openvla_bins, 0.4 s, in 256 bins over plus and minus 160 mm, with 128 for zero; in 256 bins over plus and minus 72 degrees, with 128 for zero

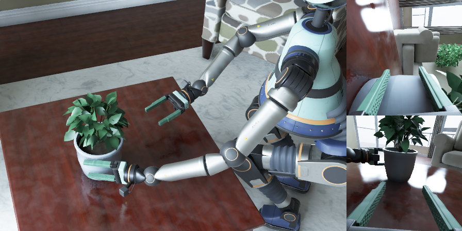R -72 1 1809, -80 49 -35, -60 -57 56, 80. L -294 187 1619, -98 -8 20, -9 -69 -72, 62. Camera 1753, 6 -73 -68

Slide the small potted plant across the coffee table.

128 128 128 128 128 128 255 155 115 145 128 128 128 198
